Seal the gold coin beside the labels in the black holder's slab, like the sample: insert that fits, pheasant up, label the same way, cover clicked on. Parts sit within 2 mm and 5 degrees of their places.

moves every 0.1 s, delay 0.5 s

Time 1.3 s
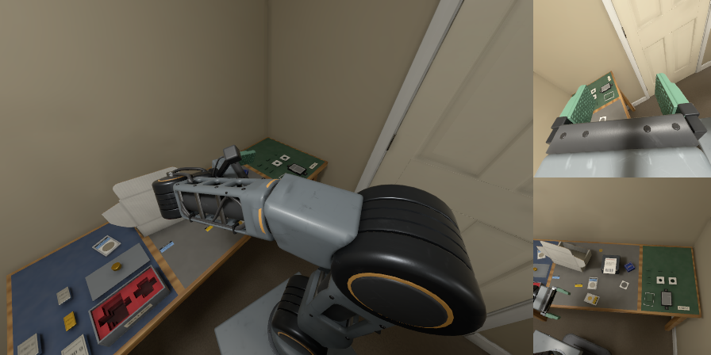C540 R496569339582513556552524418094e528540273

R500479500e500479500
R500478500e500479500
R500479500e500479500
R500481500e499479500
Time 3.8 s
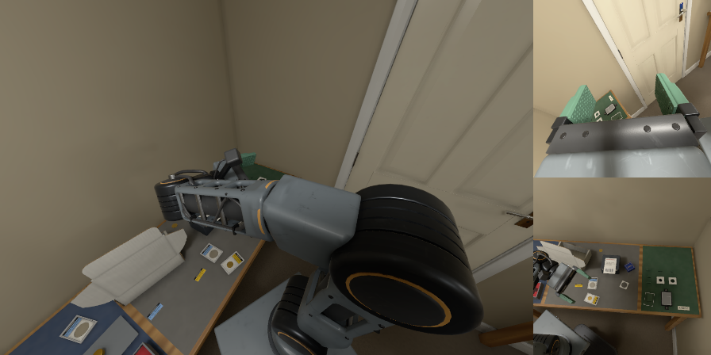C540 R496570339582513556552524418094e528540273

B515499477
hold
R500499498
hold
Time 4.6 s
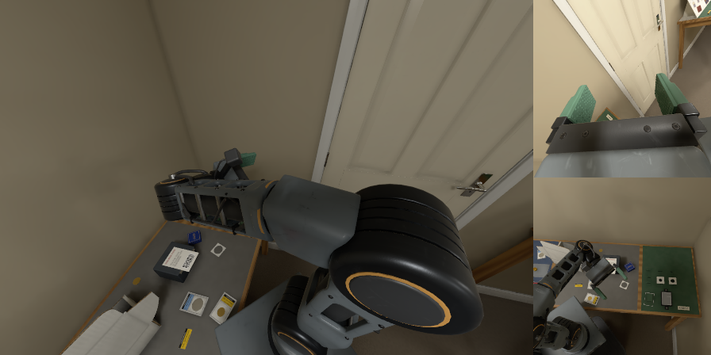C540 R496570339582513556552524418094e527540273

R495507510496494503500
R490516522494492505500
R484525533492489506500
R479531540491488506500
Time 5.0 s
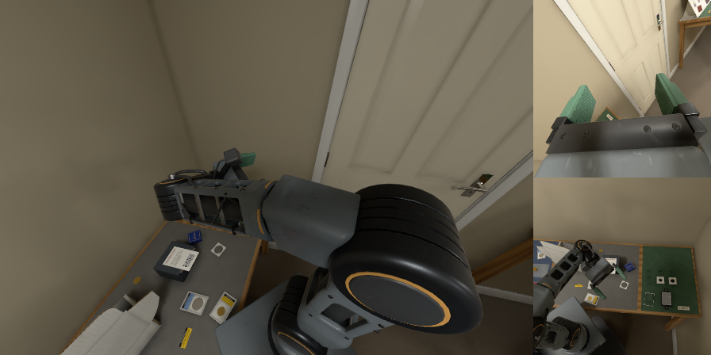C540 R496570339582513556552524418094e527540273

R479533541492488505500
R479534541492489505500
R479534541492490504500
R479535541492490504500
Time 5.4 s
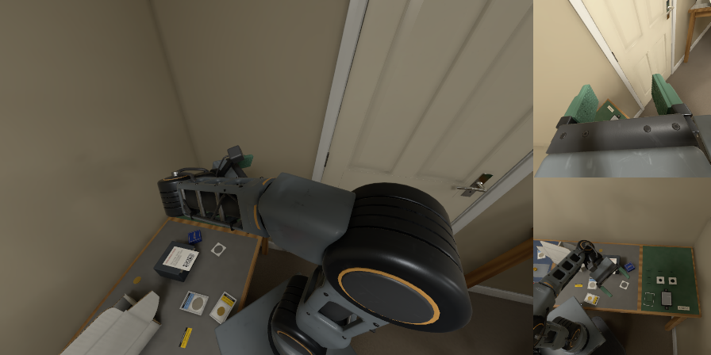C540 R491577348573524564560521423075e524540274

R479535540492489504500
R479535539493490503500
R479536539493490503500
R479537540492490503500
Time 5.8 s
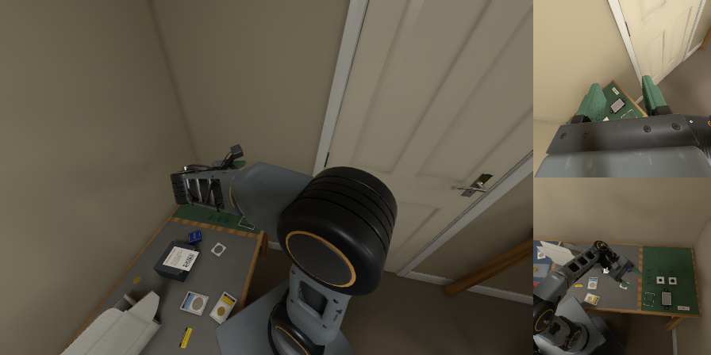C540 R482592366561537570570516431058e513540282

R480536539492491502500
R480537538493491502500
R480538537493491502500
R481539536493491502500
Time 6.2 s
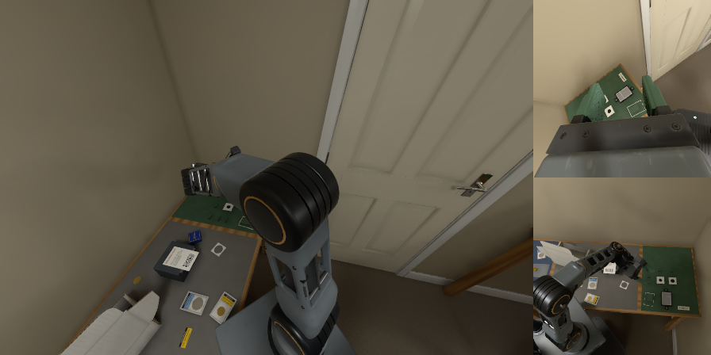C540 R473607383549548573579512439058e502543294

R481540536493491502500
R482541535493491501500
R483541534493491501500
R483542532493491501500
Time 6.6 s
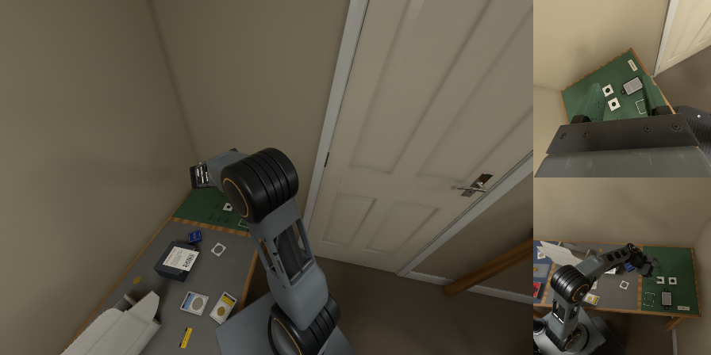C540 R465624399538558572585508449058e493550308

R483544530493491501500
R484546528493491500500
R487547526493492500500
R490545520494493500500
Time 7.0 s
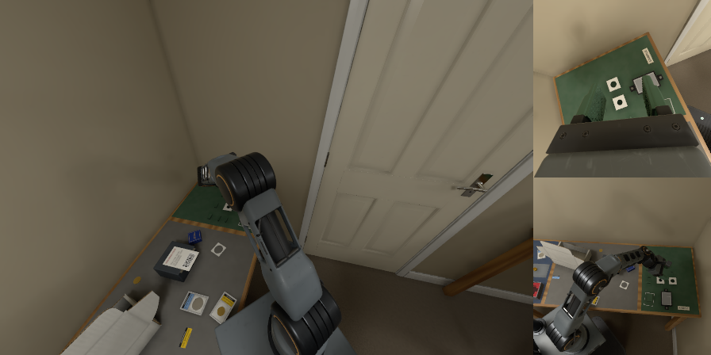C540 R457641414528566570591505459058e486562322

R492541513495494500500
R495531507
R498521503
R500511501500499501500
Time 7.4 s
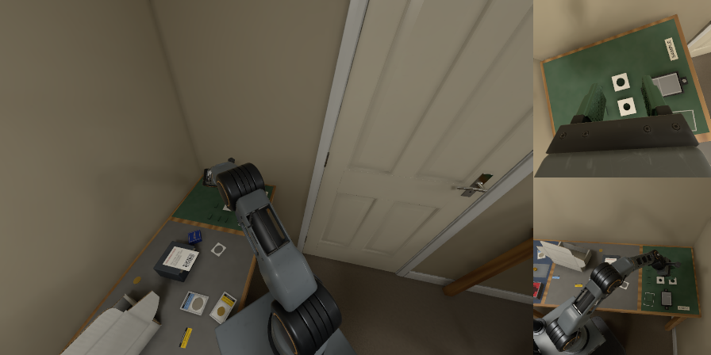C540 R450661427520574565595501470058e481579334

R500504500
hold
hold
hold
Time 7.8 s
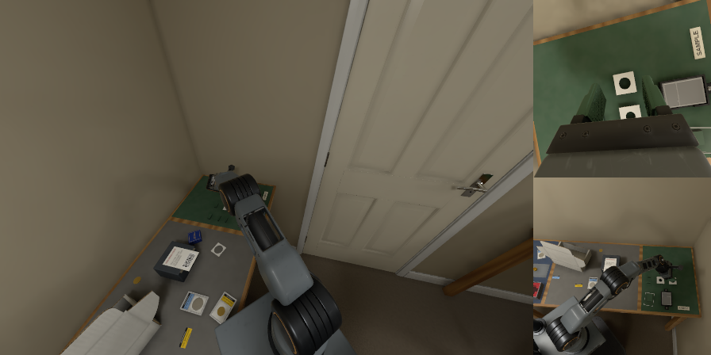C540 R448675430517576562597500475058e479591339

R501508504
R502517509500499500500
R503526514500498499500
R503529515
R502526510500499500500
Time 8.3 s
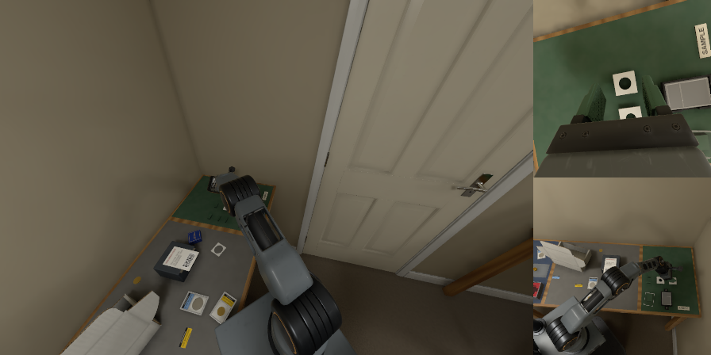C540 R448676430515577562597500476058e479591340

R501518504
R501508501
hold
hold
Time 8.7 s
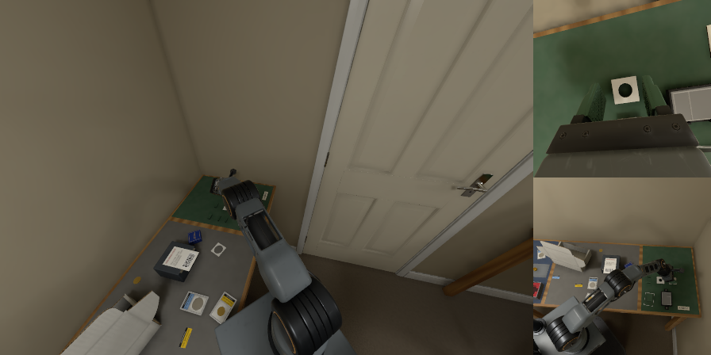C540 R449686436515577563597499477058e479602343

hold
R499500500500500500497
hold
R500500500
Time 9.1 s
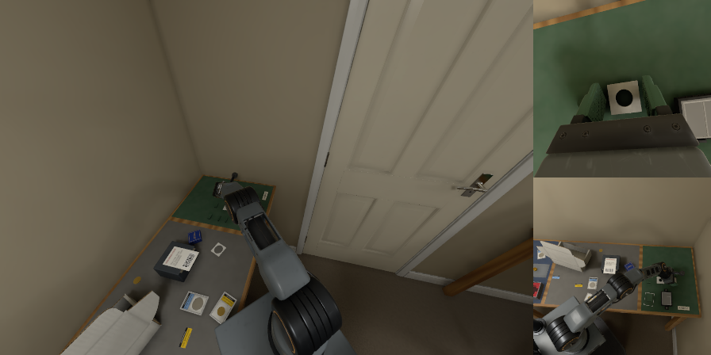C540 R449691437514577563598500478058e479606344

hold
R500500500500500500497
R500500500
R500500500500500500497
hold
R500500500500500500497
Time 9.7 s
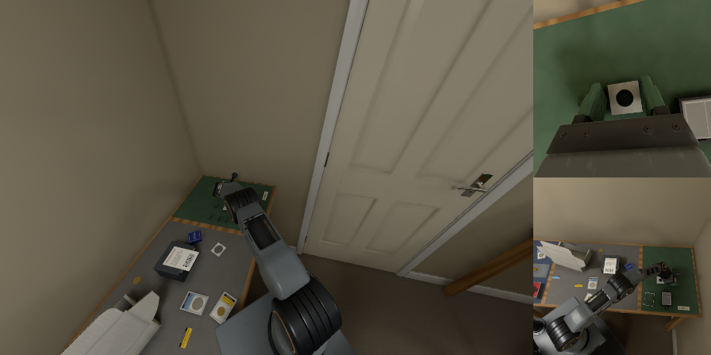C540 R449691437514577563598500478055e479607344

hold
hold
hold
hold
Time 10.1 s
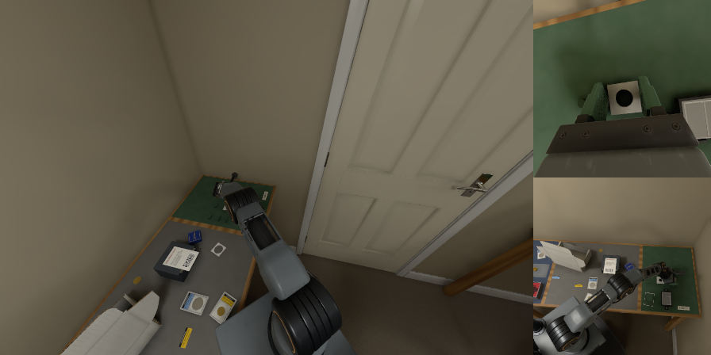C540 R449691437514577563598500478049e479607344

hold
R501492499
R504483497
R515479489
R527480480
R535485474
R539492472500500500500
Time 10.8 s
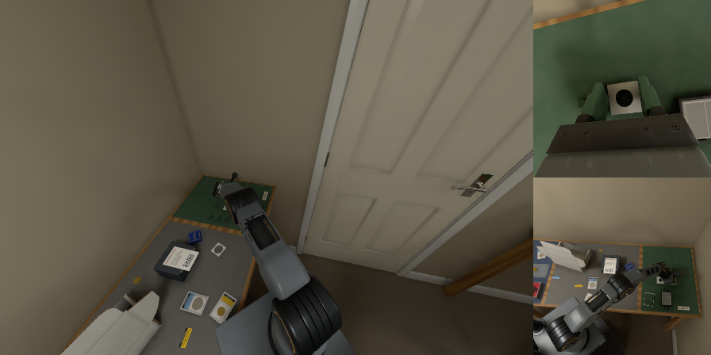C540 R449690436514577563598500478049e479605344

R540499471
R539503472
R532507476
R524511482
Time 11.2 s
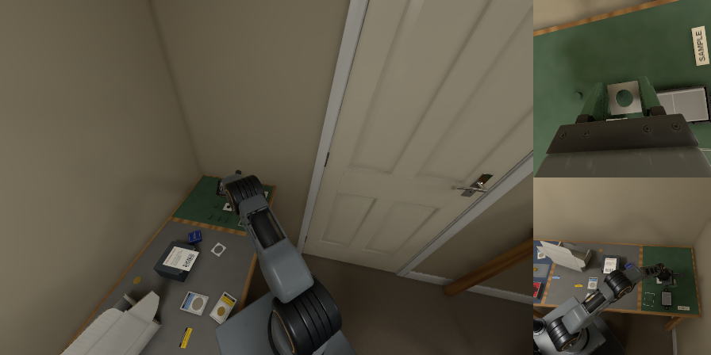C540 R459681429514576563598500478049e484588341

R514513490
R507512496
R502507499
hold
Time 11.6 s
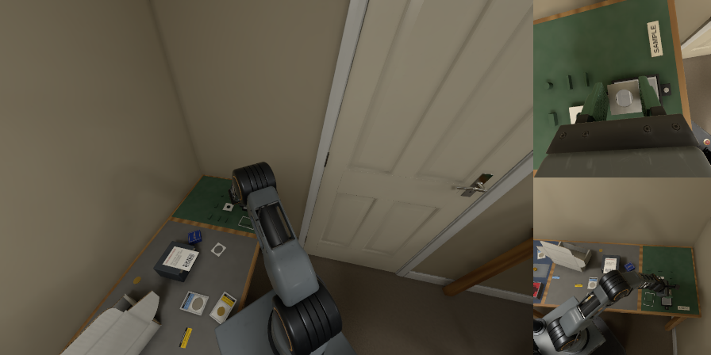C540 R475682418514576563598500478049e491577338

hold
R502501504
R504503509501500499500
R503505508
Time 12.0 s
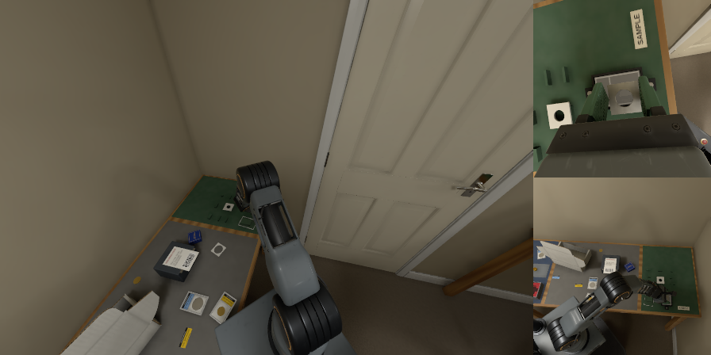C540 R479687415514577563598500478049e492578339

R502505505
R501504503
R501504501
R500502500
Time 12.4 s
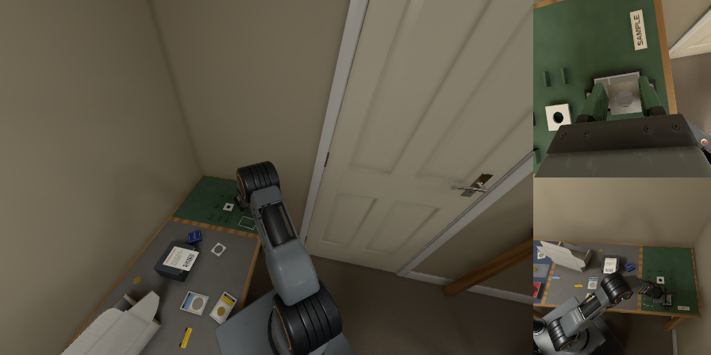C540 R480687417515576563598499478049e492579340

hold
hold
R500500500
R500501500500500500508
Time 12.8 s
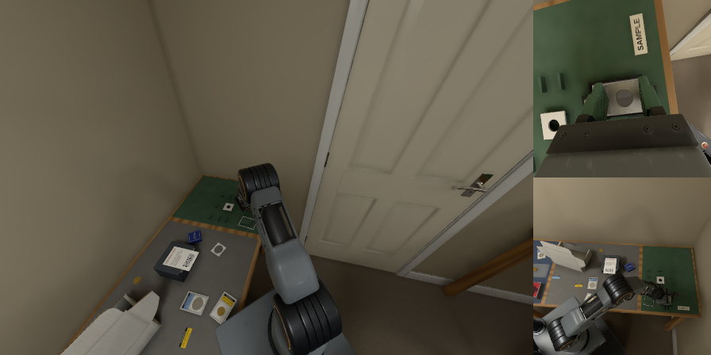C540 R480689418515576563598499478049e492581341

hold
hold
hold
hold
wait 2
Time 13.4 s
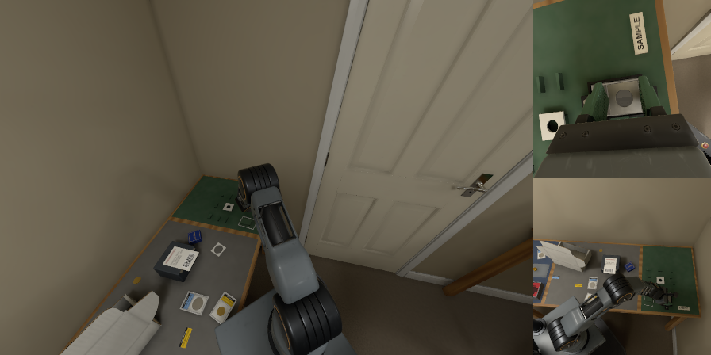C540 R480689418515576563598499478049e492581342

hold
R500497500
R499493500501499500479
R495483498501496501500
R489474496500491501500
R482471493498487501500
R476475490497484501500
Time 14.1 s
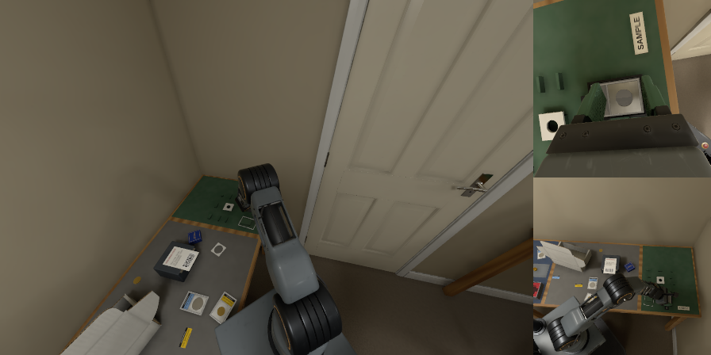C540 R480689418515576563598499478057e492581341

R472480487497482501500
R470483485497481501500
R470486483497482501500
R469488482497482500500
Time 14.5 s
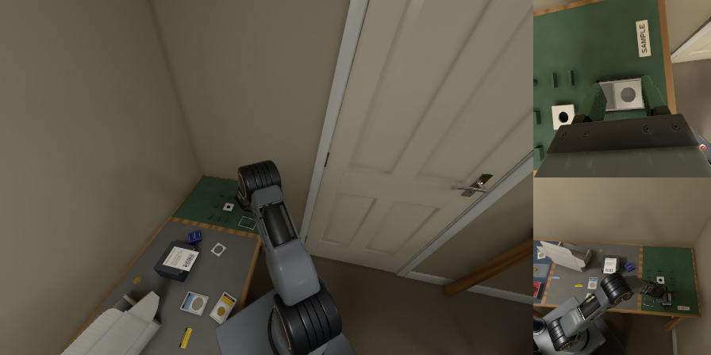C540 R477681417508576565599500487047e493573337

R469489481497482500500
R469490481498482500500
R469493480498482500500
R469493479498482500500
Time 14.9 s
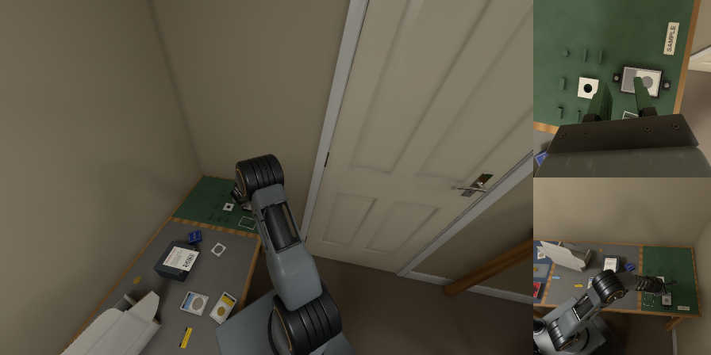C540 R465672411490579561599502514036e493566331

R469494479498482500500
R469495479498481500500
R470495479498481500500
R470496478498482500500
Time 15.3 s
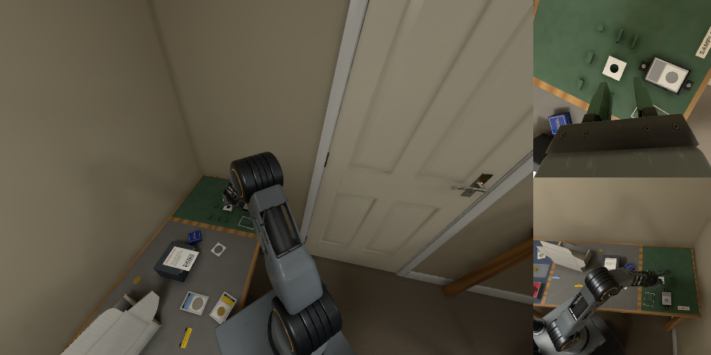C540 R451668402474581553591502540036e491563326

R470497477499482500500
R470498476499482500500
R470498477498482500500
R471498477499481500500
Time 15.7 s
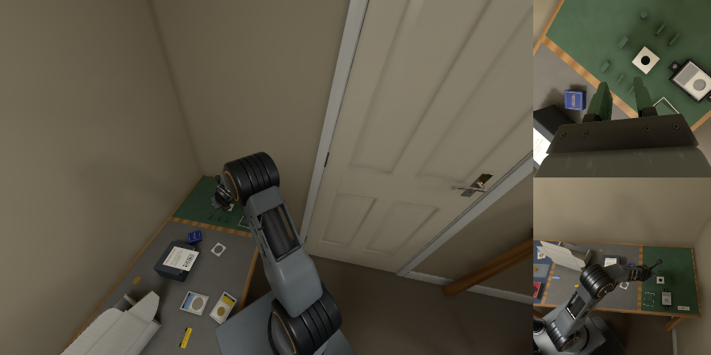C540 R438665393461582541577504564036e489562323

R471499476499481500500
R471499476499482500500
R472500476499482500500
R473501476500482500500
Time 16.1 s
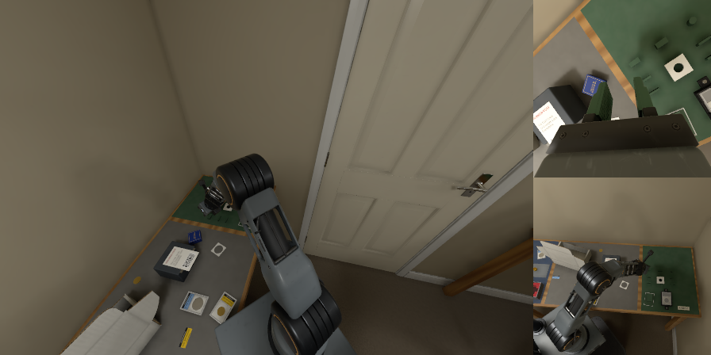C540 R425664382452583528557505582036e485562321

R473501476500482500500
R473502475500482500500
R473502476500482501500
R473503475500481501500
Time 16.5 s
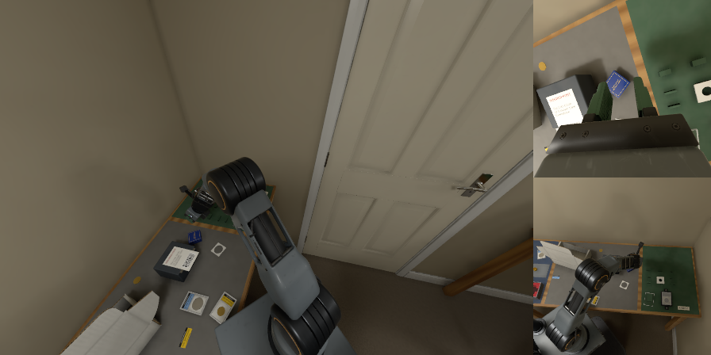C540 R412664372447584512532506595036e480564319

R474504475500481501500
R475505475500482501500
R476505476500482501500
R476505475500482501500
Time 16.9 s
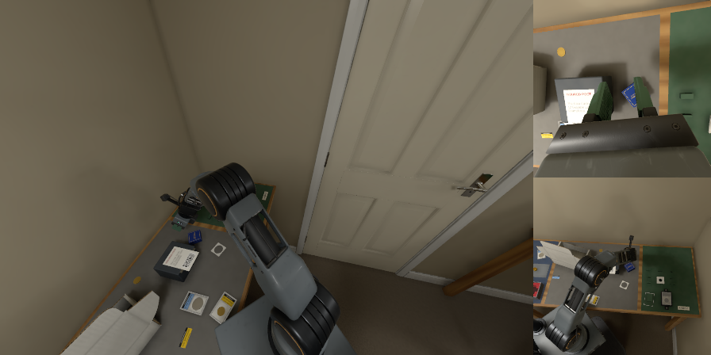C540 R400664361445584498505506600036e474568318

R476506475501482501500
R477508475501482501500
R478509475501482501500
R478510476501482501500
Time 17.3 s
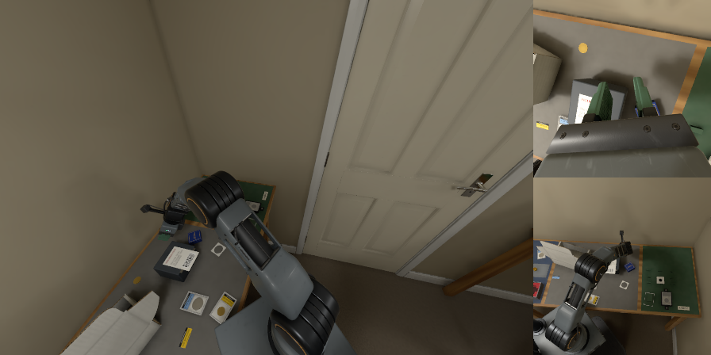C540 R389666350447583482476506597036e468573317

R479511476501482501500
R481513476501482502500
R483515477501482502500
R485517479501483502500
